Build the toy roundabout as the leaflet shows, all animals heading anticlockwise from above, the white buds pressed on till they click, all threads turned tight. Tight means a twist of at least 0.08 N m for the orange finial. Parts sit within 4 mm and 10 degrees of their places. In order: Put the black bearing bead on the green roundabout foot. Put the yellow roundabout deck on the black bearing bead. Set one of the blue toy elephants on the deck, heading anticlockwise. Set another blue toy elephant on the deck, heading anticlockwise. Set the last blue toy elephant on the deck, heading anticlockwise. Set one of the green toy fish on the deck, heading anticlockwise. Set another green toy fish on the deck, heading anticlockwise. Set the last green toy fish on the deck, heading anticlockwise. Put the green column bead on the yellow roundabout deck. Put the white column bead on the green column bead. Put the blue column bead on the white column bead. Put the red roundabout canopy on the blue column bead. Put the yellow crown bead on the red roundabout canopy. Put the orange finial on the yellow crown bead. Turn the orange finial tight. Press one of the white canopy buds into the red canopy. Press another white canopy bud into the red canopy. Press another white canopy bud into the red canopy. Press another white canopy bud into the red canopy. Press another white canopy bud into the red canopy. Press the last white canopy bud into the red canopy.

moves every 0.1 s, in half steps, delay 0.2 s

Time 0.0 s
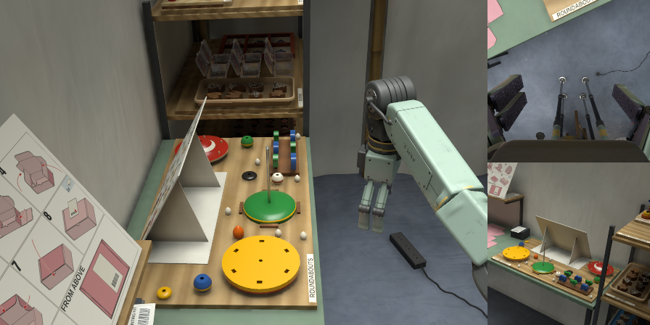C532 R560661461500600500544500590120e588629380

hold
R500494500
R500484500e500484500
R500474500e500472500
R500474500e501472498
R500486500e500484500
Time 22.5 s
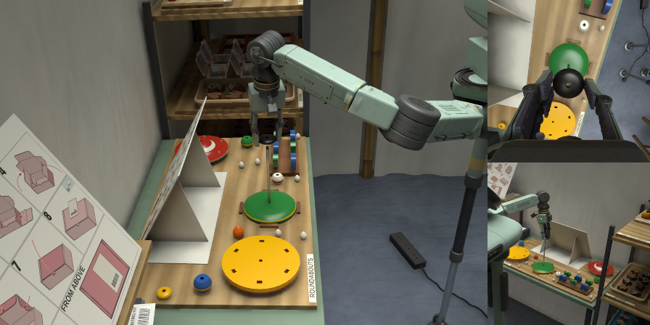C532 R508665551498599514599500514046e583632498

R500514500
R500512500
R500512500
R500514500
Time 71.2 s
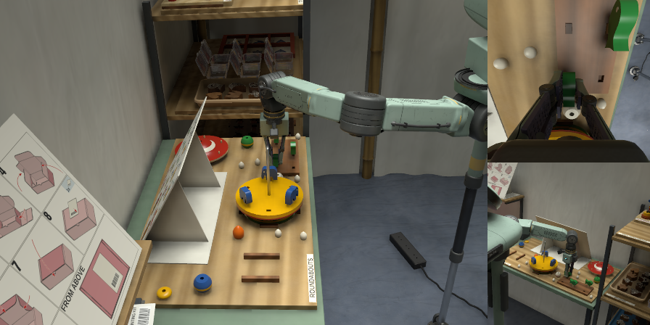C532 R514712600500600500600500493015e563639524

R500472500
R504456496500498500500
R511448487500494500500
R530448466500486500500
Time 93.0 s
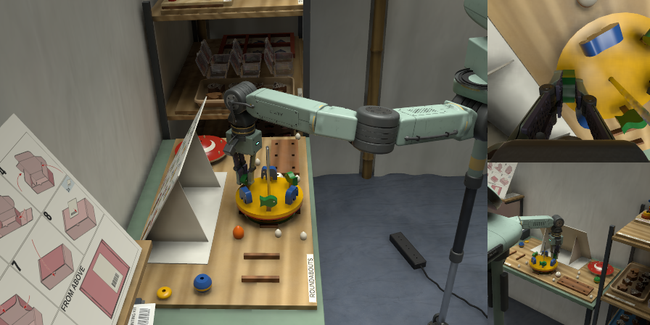C532 R492703561500600499584499446015e568643512

hold
R500500500500500500540
R500500500500500500540
R500500500500500500540
R500500500500500500535
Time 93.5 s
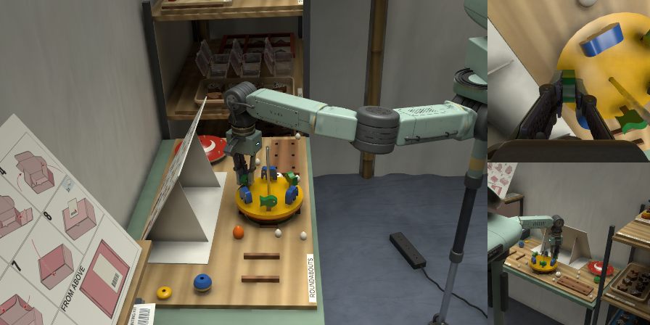C532 R492704561500600499584499446016e568643512

hold
hold
hold
hold
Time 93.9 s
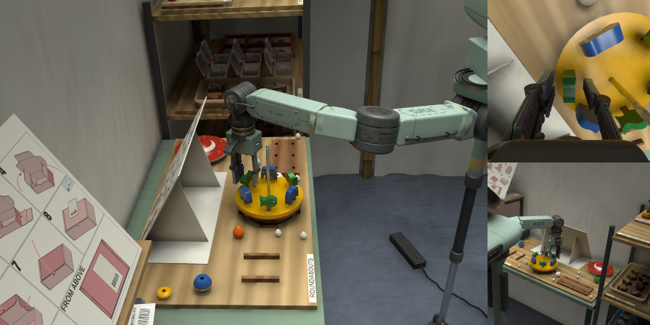C532 R492704561500600499584499446048e568643512

R500488500
R500468500
R502448510502498501500
R501436530506494501500
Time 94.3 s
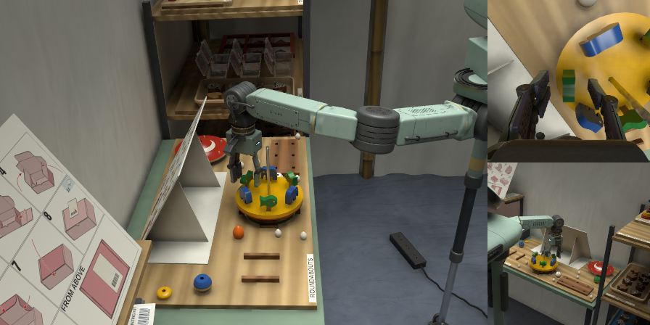C532 R492703561500600499584499446057e568643512

R498444557513486497500
R499470587522478496500
R499496605524474496500
R499514609520478496500
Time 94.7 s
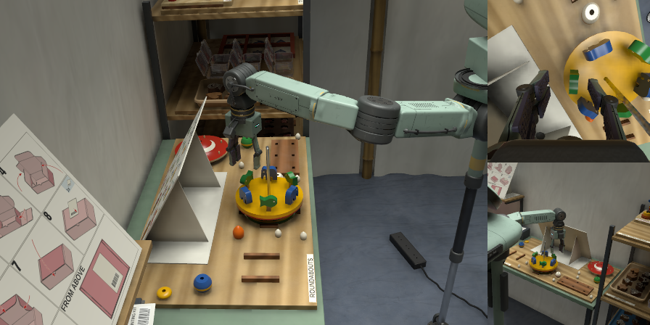C532 R492691568500600504587502451057e567638515

R499526614518482496500
R499534609518482496500
R500536607521480495500
R500536607521480493500
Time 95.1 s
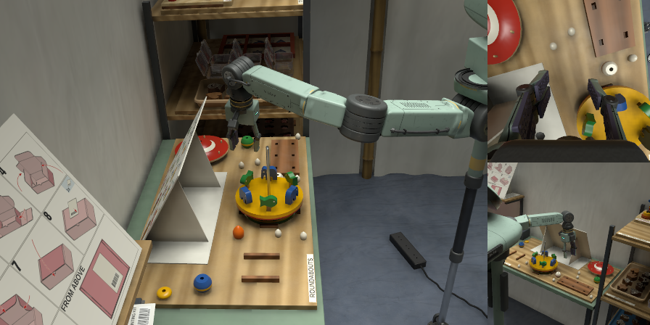C532 R492692592501598520594505466057e562642524

R499536609520480492500
R498536606520480492500
R500532594519482494500
R499524573516486495500
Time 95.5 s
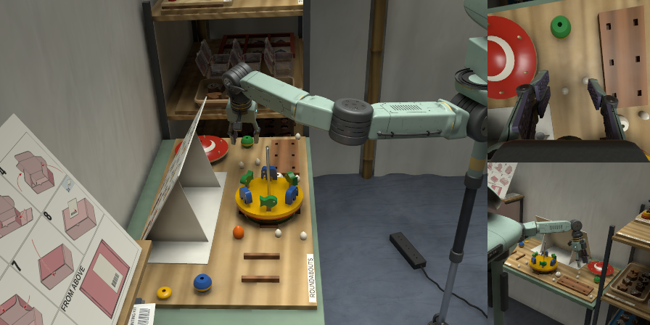C532 R492700615503594534598504482057e557649534

R500516554511490496500
R499510529505494498500
R499504511
hold
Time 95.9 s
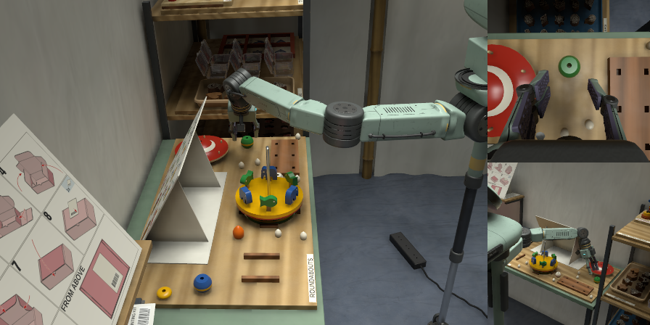C532 R491706632503589545600500493057e555655542

R499500502502500501500
hold
hold
R503518508
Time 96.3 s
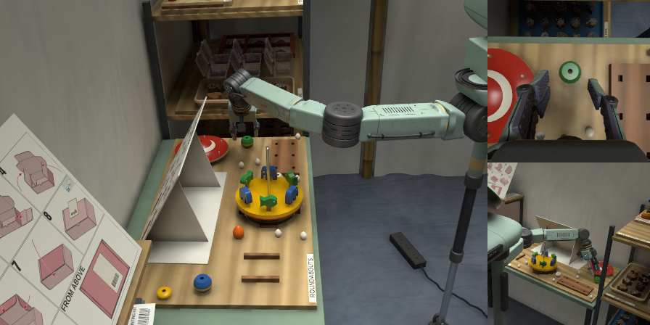C532 R491706634502589546600500494057e554655543

R506536519
R506542523501500498500
R502536519
R501530516
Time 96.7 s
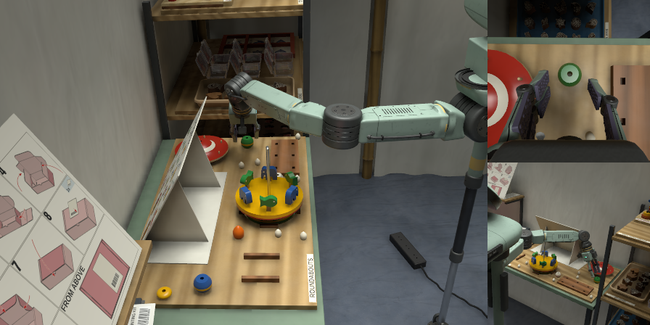C532 R492710636502589546600500494057e554657544

R500526513
R500514509
R501504503
hold
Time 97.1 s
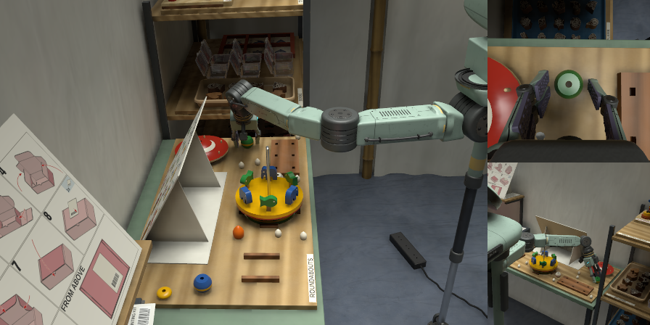C532 R492717640503589546600500494057e554661547

hold
R500500500500500500478
hold
hold
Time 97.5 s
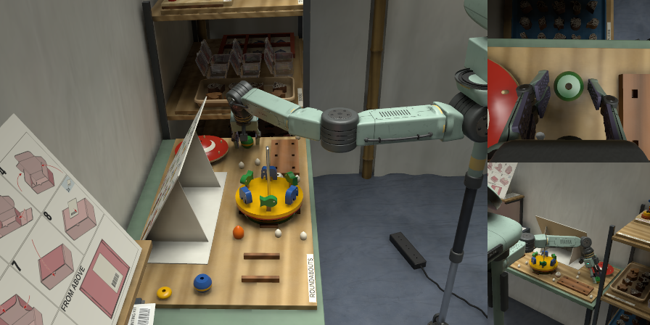C532 R492718640503589546600500494057e554661547

hold
hold
hold
R498496499
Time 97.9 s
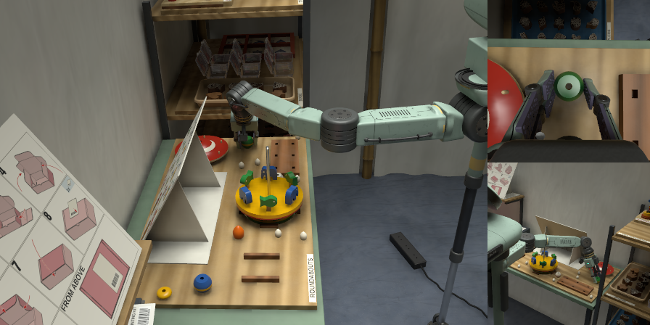C532 R492718640503589546600500494042e554661547

R499480497
R501460494
R505446473500498500500
R509440451500496500500
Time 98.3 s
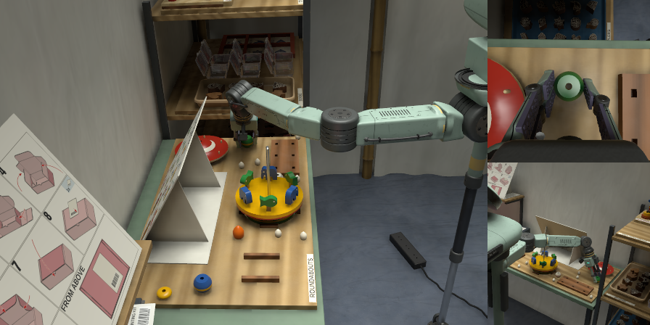C532 R492716640503589546600500494041e554660547

R512438428500494500500e515472429
R515438416498494499500e520476425
R515436411499496497500e527472424
R516438410501496498500
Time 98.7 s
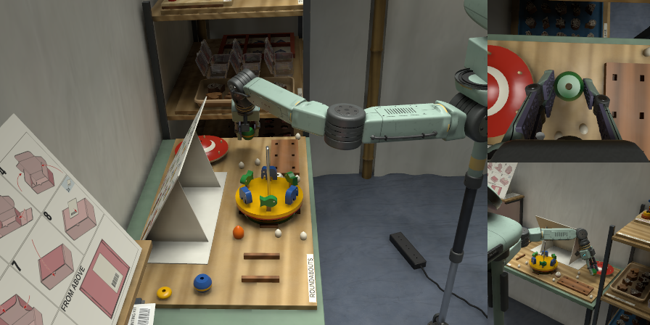C532 R494704630501589546600501497041e556654536

R514438409501494498500
R514438409498494499500
R516438410498496499500
R516438410501496498500
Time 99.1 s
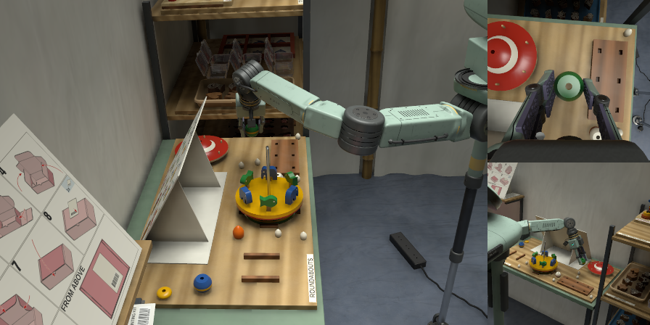C532 R497690611499589547600500502041e563647520

R514438409501494498500
R514440411500494500500
R515438411500496500500
R514438409499496497500
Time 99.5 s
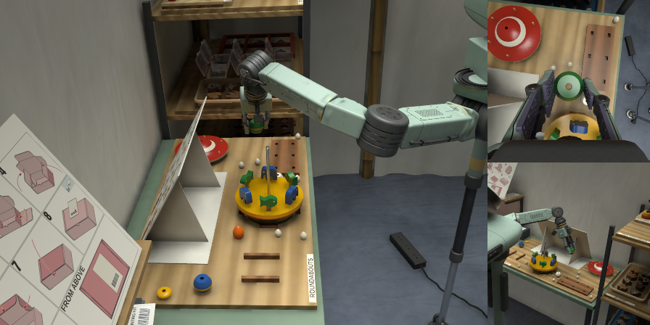C532 R501676591497589546600500506041e572641507

R515444407499494497500
R514452404500494500500e542490461
R516472405500494500500e540502460
R514494411501494498500
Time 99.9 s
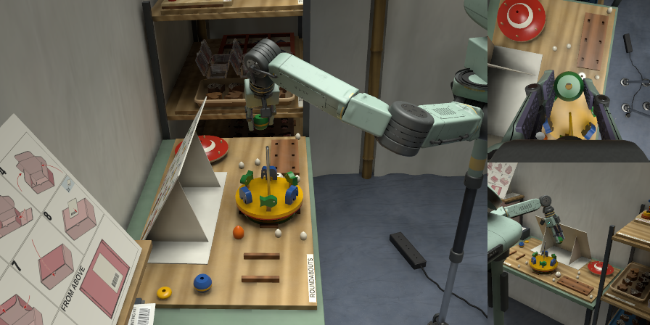C532 R505663571495589546599500510041e581636498

R510510436500496500500
R507518459498496499500
R502514483
hold
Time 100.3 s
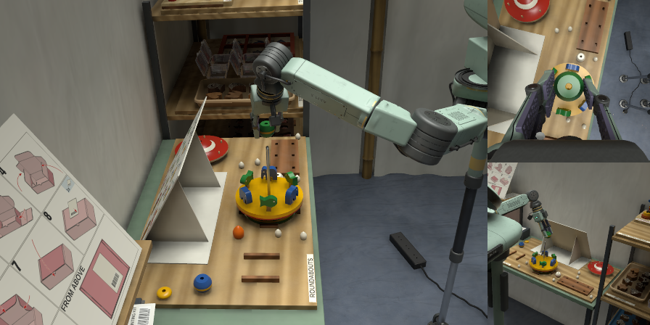C532 R508660552493588546599500515041e590637489

R500500500
hold
hold
hold
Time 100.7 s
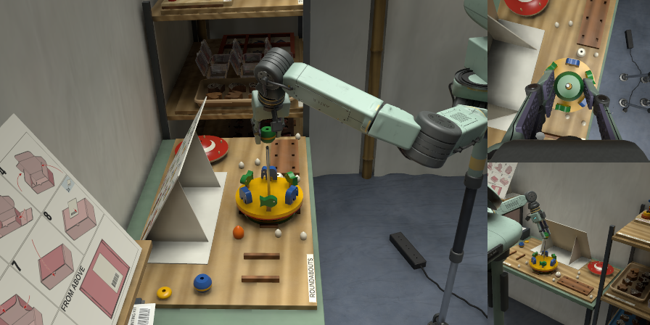C532 R508662550493589545599500515041e591637488

R497510501
R496520500
R497522501
R500516500
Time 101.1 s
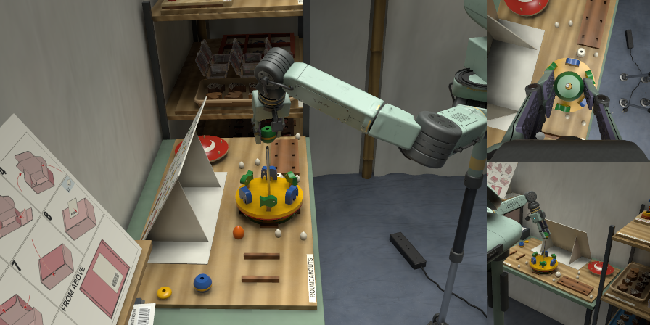C532 R508663550493589545599500516041e591638488

R500512500
R500512500
R500514500
R500514500
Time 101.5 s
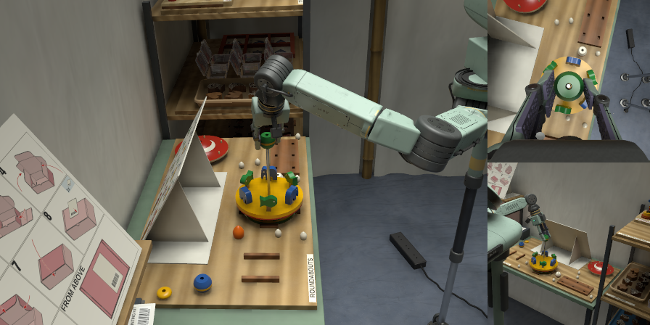C532 R508667550493589545599500515041e591640488

hold
hold
hold
R500518500
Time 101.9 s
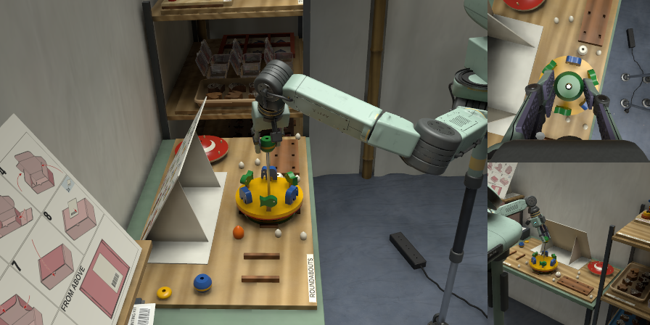C532 R508669550493589546599500515041e591641487

R500538500
R500554500
R500564500
R500570500
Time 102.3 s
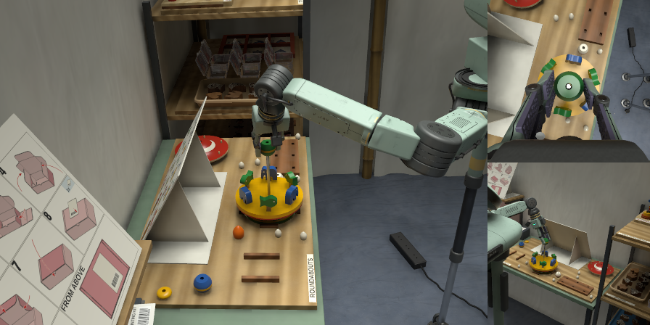C532 R508673550493589545599500516041e592643486

R500570500
R499568497
R501568498
R500564500e503538495
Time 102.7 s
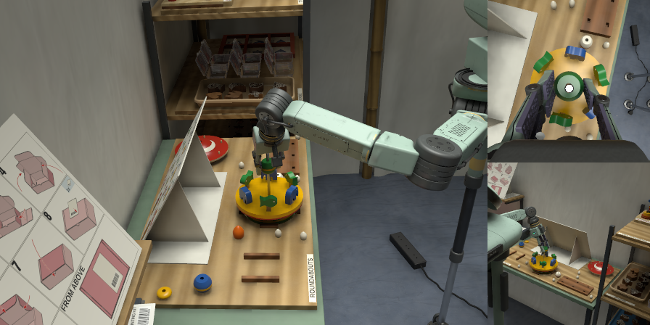C532 R508688550493589546599500516041e592650484

R500558500
R500542500
R500524500
R500512500
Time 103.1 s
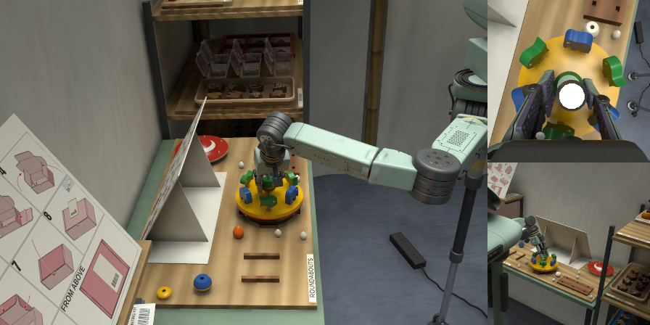C532 R508702550493589546599500515041e593658483

hold
hold
hold
R500500500500500500512
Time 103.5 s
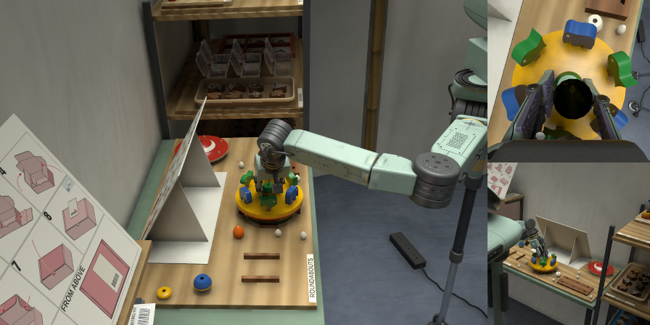C532 R508706550493589546599500515041e593659483

hold
hold
hold
hold
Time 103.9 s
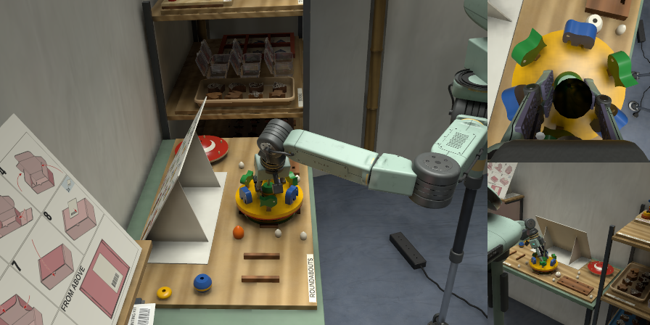C532 R508706550493589545599500515048e593659483

hold
R502490496
R502474487
R501456480501506503500
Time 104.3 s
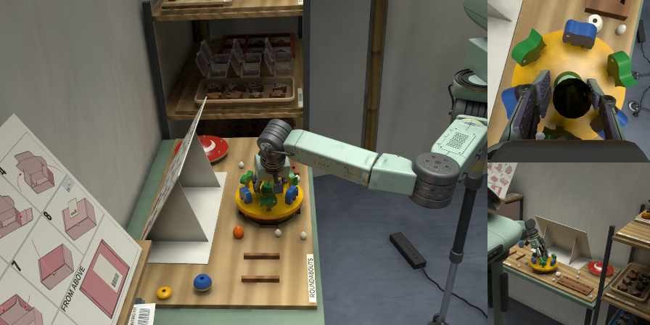C532 R508705550493589546599500515053e593659483

R496440478498516508500
R489430481494532517500
R480420490490554529500
R474416498488568532500
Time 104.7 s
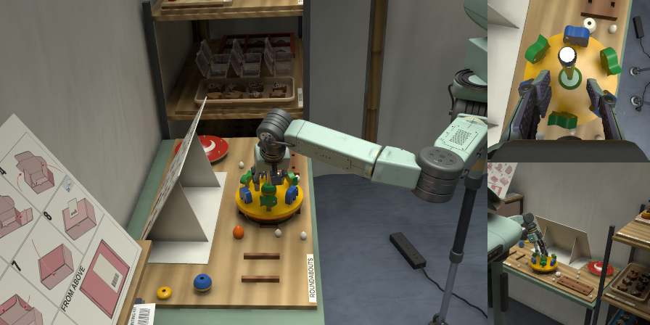C532 R507694546493589545600505507053e594655483

R471408499487572531500
R472408502487572531500
R475414510487574534500
R484432519487576534500
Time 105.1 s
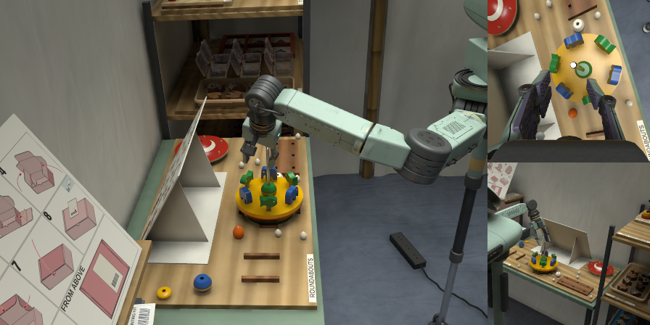C532 R502675545494591541587525457053e588647488

R495456529485578530500
R505478543482576527500
R513488563478572525500
R518492572474570521500
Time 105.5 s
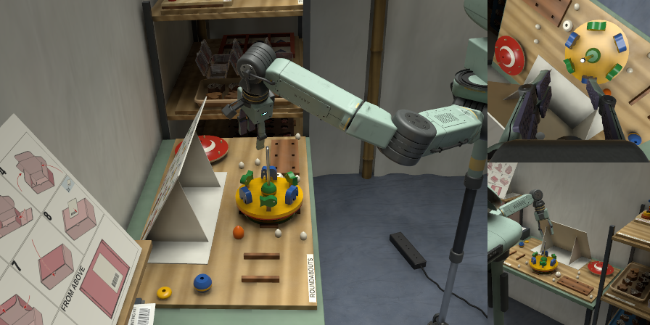C532 R499662550494594535541534416053e581640496

R518496572470566516500
R518508567470564512500
R518522558469566509500
R517538547470566505500
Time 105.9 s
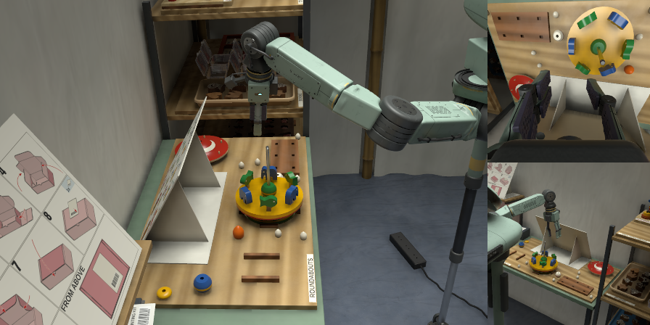C532 R503661565494598518488517402053e576636504

R518556545470566501500
R520574544470566498500e481496533
R522586540471566495500e479504532
R522590536473566491500e477516533
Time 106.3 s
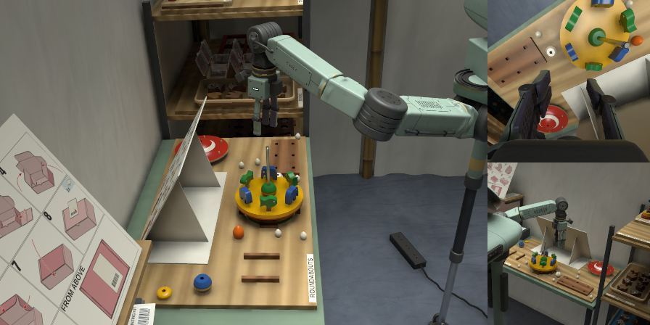C532 R507671576495600497441495419053e570634513

R521590533472566488500e471528539
R521584530471564486500e475514546
R521582530471564481500e479498555
R516572526476558481500e480504553
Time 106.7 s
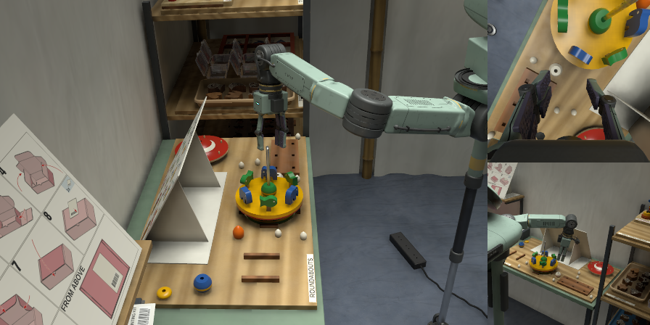C532 R511691584496597477409487460053e565637521

R512558520481546484500
R511544514487532487500
R504522509491518491500
R503508504497508496500
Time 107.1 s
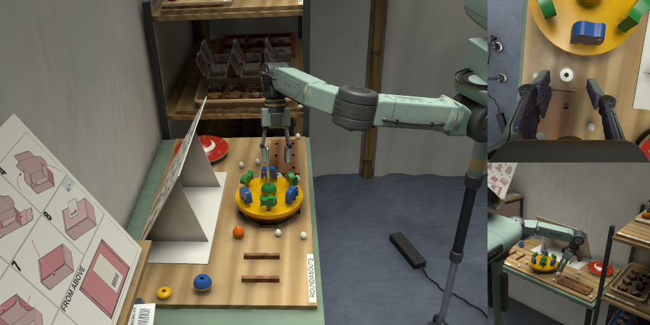C532 R515705589497592462400497500053e560639532

R502504501
R500502500500500500500
hold
hold
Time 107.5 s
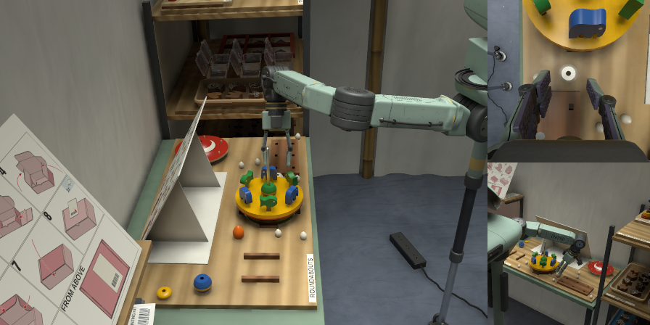C532 R515708589497592460400500506054e559640535

R499516493500500500496
R501532485
R500536482
R499532484
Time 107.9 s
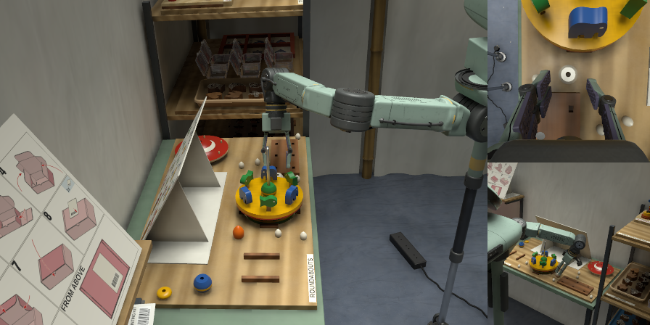C532 R515710589497591459400500506051e559641534

R499528488
R500524491
R499514493
hold
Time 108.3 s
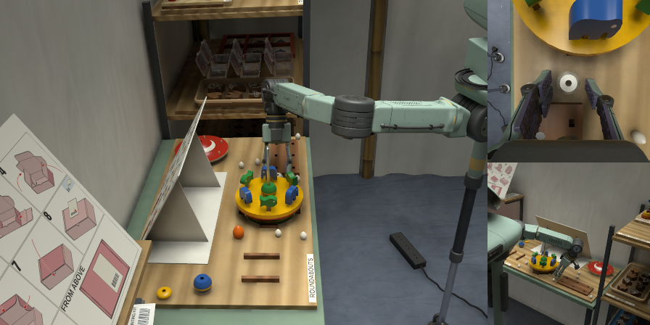C532 R515717585497591459400500506050e559644532

R500500500
hold
R500500500500500500478
hold
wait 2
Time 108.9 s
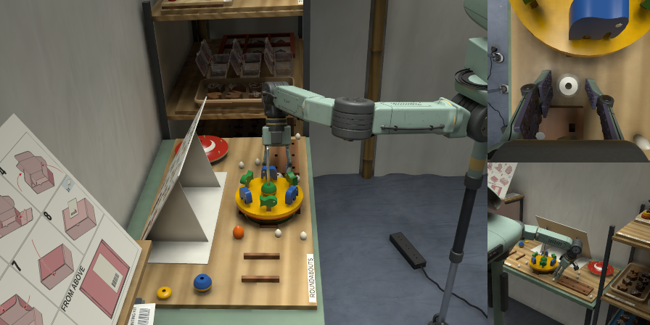C532 R515718585497591459400500506049e559645531

hold
hold
R500496500
R500478500
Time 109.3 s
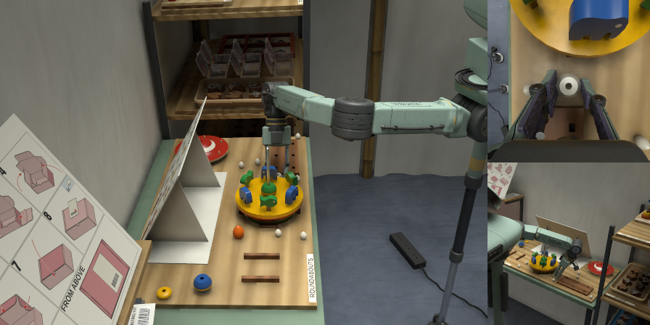C532 R515718585497591459400500506034e559645531

R501458498501502498500
R498436495504514497500
R496418489506532496500
R496404485509548496500
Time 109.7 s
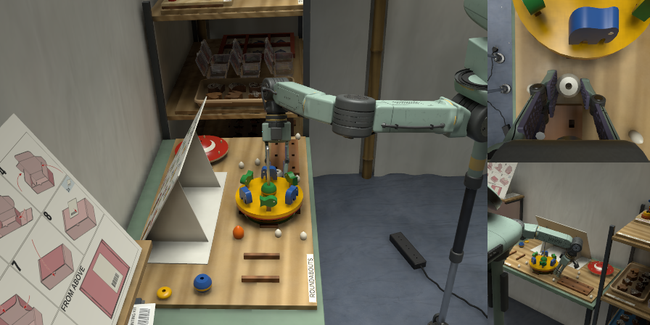C532 R515713585497591460400500507033e559643531

R496396480509556496500
R496390478508560497500
R495390475505562498500
R494396468503566499500
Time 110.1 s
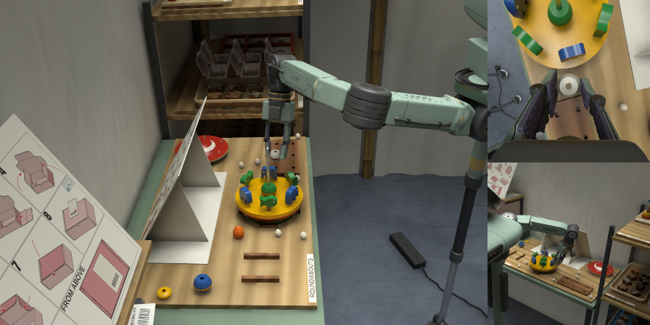C532 R514693581488594468408501538033e566632522

R492406458502570501500
R488424440500572504500e550502427
R485442423498574508500e555520418
R484470416497568510500
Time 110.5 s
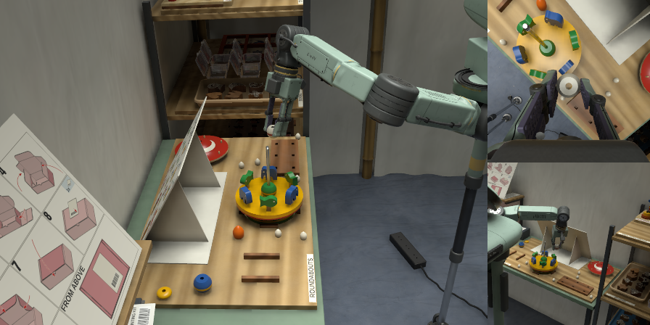C532 R513670574475595481438499578033e576625510

R484490416495558511500
R488500436494540508500
R493504461496524504500
R497502483
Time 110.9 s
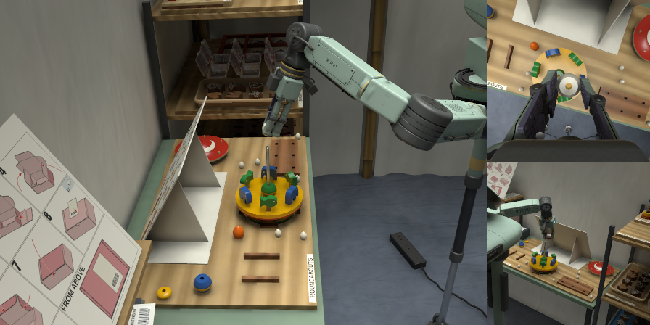C532 R510662557462592495484498599033e589631493

R500502496500502500500
R500500500500500500500
hold
R500502500
R498512499
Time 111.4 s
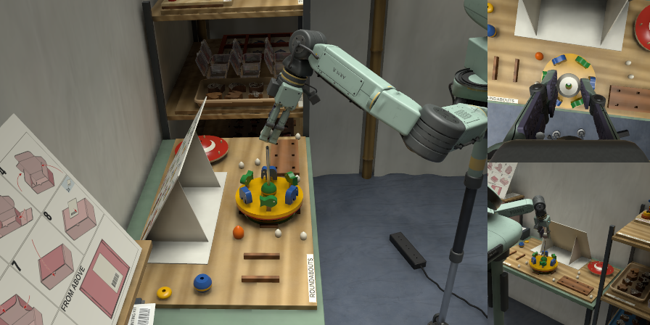C532 R509662551459591498495500600033e592634489

R497522501
R497520501
R500516500
R500514500
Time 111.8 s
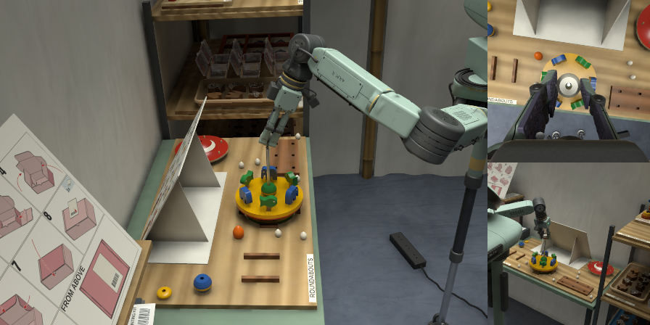C532 R509665551459591498495500600033e592635489

R500514500
R500514500
R500512500
R500508500
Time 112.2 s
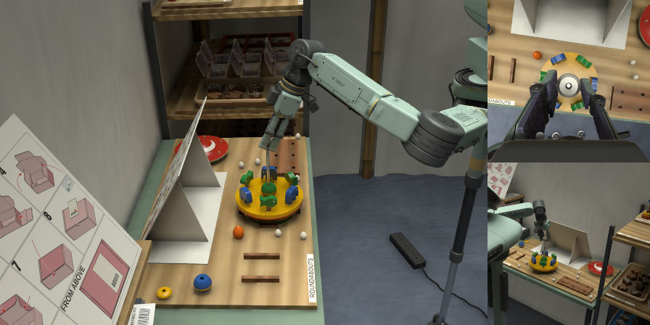C532 R509668551459591498495500600033e592637488

hold
hold
R500502500
R500498500500500500500
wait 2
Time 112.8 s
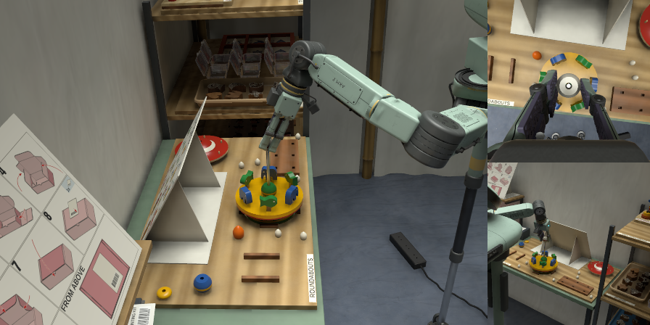C532 R509669551459591498495500600033e592637488

R500500500
R500502500
R500506500
R500508500
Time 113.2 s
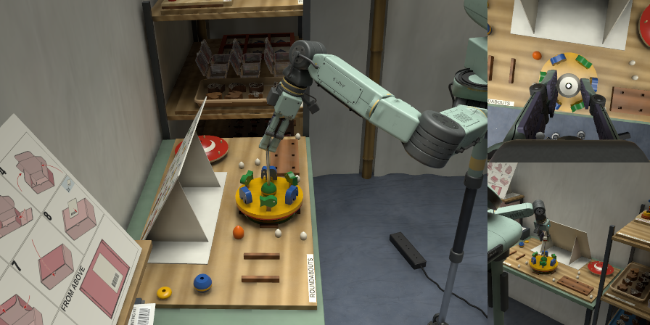C532 R509668551459591498495500600033e592637488

hold
hold
R500502500
R500498500500500500500
hold
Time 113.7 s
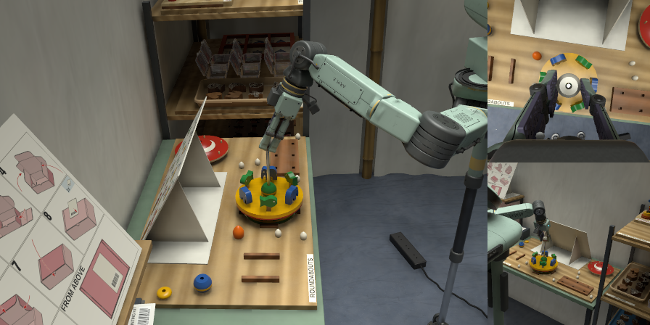C532 R509669551458591498495500600033e592637487

hold
hold
R500502500
R500506500
R500508500
